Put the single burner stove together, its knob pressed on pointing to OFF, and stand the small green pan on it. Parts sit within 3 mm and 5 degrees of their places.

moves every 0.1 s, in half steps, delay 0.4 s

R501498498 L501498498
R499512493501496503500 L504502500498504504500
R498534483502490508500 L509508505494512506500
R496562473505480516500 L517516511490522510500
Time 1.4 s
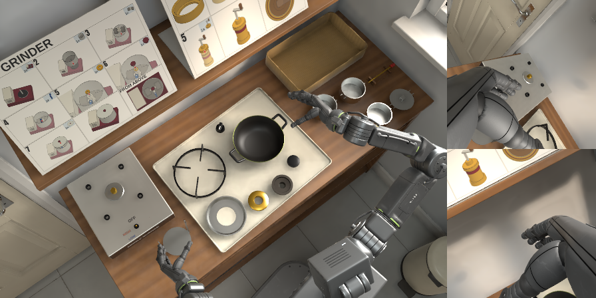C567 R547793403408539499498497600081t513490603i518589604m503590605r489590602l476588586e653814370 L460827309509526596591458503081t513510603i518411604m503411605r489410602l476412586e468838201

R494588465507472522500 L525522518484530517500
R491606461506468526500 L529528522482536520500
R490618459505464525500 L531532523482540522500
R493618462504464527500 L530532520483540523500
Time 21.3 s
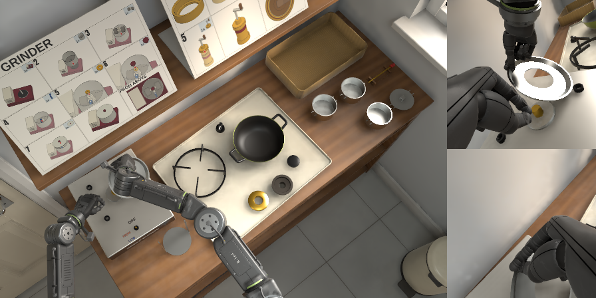C567 R399864388431570517548528583000t504542600i516532600m505538552r491536547l482535543e486831327 L391868352526594523479529407000t511464604i515457605m505463558r492466551l482466547e385847248

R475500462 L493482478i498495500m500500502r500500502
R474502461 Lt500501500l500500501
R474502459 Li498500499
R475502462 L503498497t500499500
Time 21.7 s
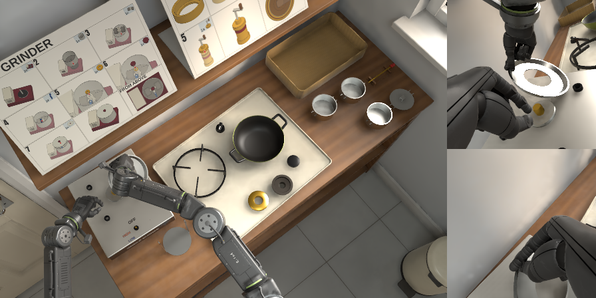C567 R398863387431570517548528583000t505543600i516532600m505538552r491536547l482535543e485830326 L390865349526594523479529407000t512470604i516452606m505464561r492466553l482467548e383847245

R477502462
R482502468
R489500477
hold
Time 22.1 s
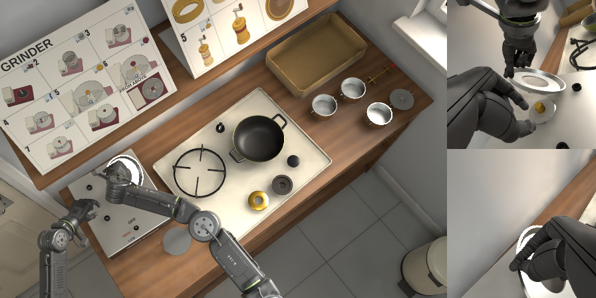C567 R393863381431570517548528583000t506544600i516531600m505538552r491536547l482535543e482830324 L388863346526594523479529407007t512475604i514447606m505464562r492466555l482468549e381845243

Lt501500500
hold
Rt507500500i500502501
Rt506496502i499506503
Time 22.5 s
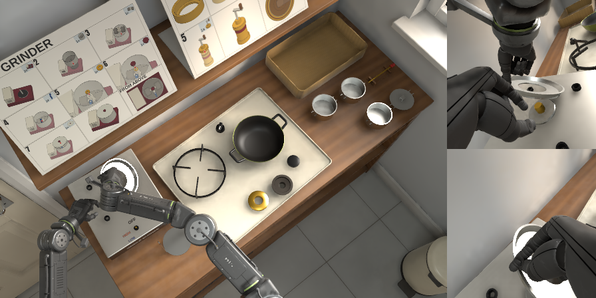C567 R389864375431570517548527583000t507545599i516531600m505538552r491536547l482535543e479831321 L388863346526594523479529407006t512474604i513447605m505464563r492466555l482468550e381845243

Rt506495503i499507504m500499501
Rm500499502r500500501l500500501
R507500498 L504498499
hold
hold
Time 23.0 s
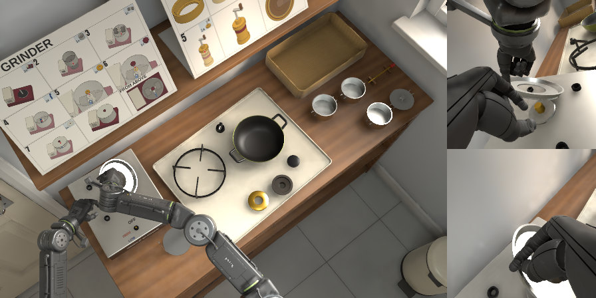C567 R389864375431570517548528583000t507545599i516531600m505538552r491536547l482535543e479831321 L388863346526594523479529407006t513474604i513447605m505464563r492466555l482468550e381845243

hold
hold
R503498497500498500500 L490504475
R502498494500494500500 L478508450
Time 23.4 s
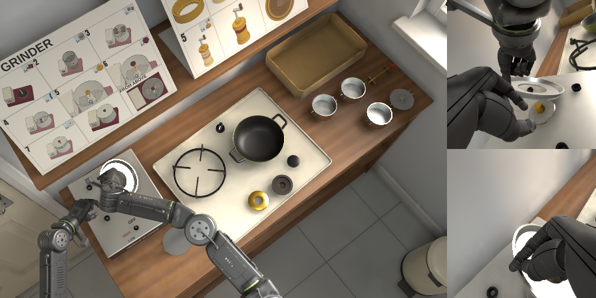C567 R389864375431570517548528583000t507545599i516531600m505538553r491536548l482535544e479831321 L389863346526594523479529407006t513474604i513447605m505464563r492466555l482468550e381845243

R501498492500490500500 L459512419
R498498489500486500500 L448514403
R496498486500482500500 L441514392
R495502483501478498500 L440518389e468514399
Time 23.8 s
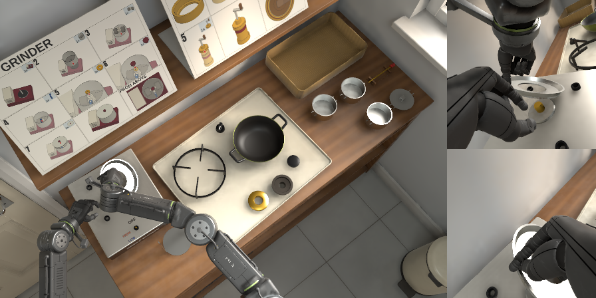C567 R389864375431570517548528583000t507545600i516531600m505538553r491536548l482535544e480831322 L388864345526594523479529407006t513474604i513447605m505464563r492466555l482468550e381845242

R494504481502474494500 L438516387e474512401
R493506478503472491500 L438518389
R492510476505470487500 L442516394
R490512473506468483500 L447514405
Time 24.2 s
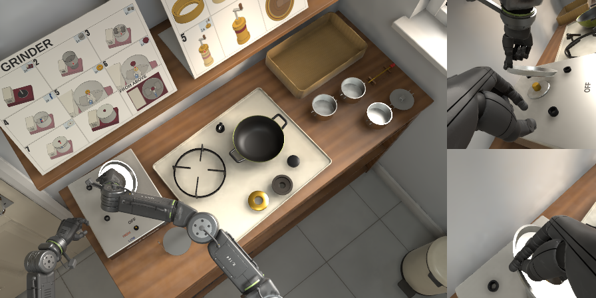C567 R388864373430571511541527587000t507545600i516531600m505538553r491536548l482535544e481831323 L379866329526594524479530407006t513474604i513447605m505464563r492466555l482468550e374849228

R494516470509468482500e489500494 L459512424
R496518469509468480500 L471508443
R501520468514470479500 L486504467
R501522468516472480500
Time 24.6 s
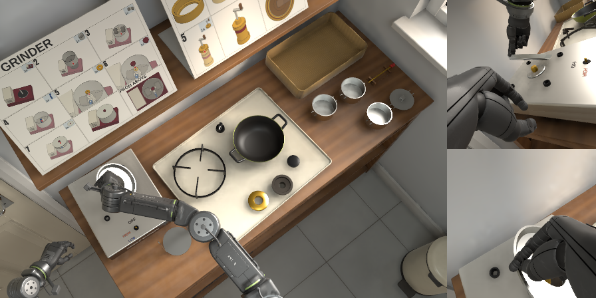C567 R386865369433575501527523593000t507545600i516531600m505538553r491536548l482535544e482831324 L368869311526594524480530407006t513474604i513447605m505464563r492466555l482468550e370851211

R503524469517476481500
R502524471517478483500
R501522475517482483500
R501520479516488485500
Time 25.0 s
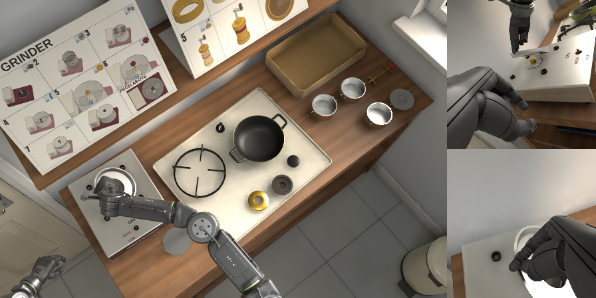C567 R385869364443582495512515598000t507545600i516531600m505538553r491536548l482535544e481831323 L363871302526594524479530407006t513474604i513447605m505464563r492466555l482468550e369852202

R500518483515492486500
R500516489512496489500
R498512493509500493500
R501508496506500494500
